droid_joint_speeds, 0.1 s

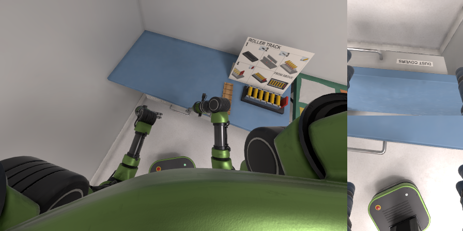R joints 7 -17 129 33 -90 104, 412 -218 921, 22 -14 -96, -34 -94 6, 126, tips 0 -75 146, 12 74 147, -12 74 147. L joints -26 -11 112 -39 -74 -83, 486 89 870, 40 -25 -88, 51 86 -1, 126, tips 0 75 145, 12 -75 146, -12 -74 147. Torso joints 672. Base. Head -9 66. Camera 91 -9 1654, 40 -6 -91, -15 -99 0

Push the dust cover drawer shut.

done
